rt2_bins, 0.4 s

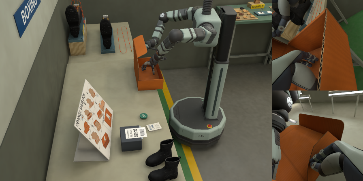R 535 84 913, 41 76 -50, 28 41 87, 0, tips 12 35 103, 18 41 105, 3 41 104, -11 42 102. L 467 145 792, 2 -1 -100, -75 66 -3, 81, tips 13 11 103, 17 -84 105, 4 -88 104, -10 -86 102. Base. Camera 482 1930 1890, 4 -81 -58, -100 -4 -1

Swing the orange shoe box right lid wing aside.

0 131 97 128 128 147 179 255 128 128 128 128 128 128 128 128 128 128 128 128 128 128 128 128 128 128 41 128 124 128 128 132 128 128 132 128 128 134 128 128 128 128
